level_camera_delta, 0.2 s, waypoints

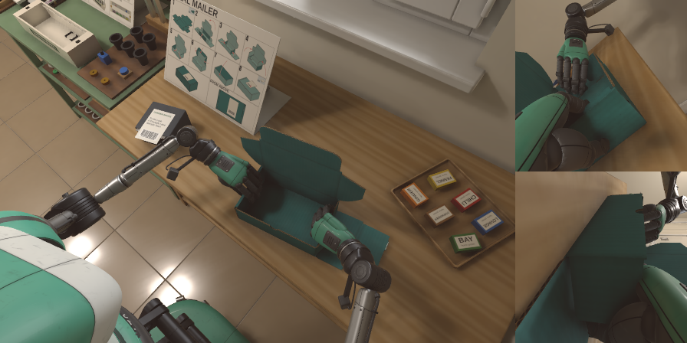R 107 848 341, 25 67 70, -90 -10 41, 0, tips 14 38 125, 21 53 125, 4 54 125, -13 54 122, -28 55 109. L -115 847 426, 29 95 -16, -78 32 54, 5, tips 16 -53 122, 21 -74 124, 4 -72 124, -13 -71 121, -28 -77 109. Base. Camera 870, -8 86 51, 100 9 0

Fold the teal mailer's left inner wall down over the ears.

R501504501500500501502t501499500i500502500m500503500r500502499l500502500 L500515500498500499496t504471482i500517497m500505498r500503500l500504501 B500500500
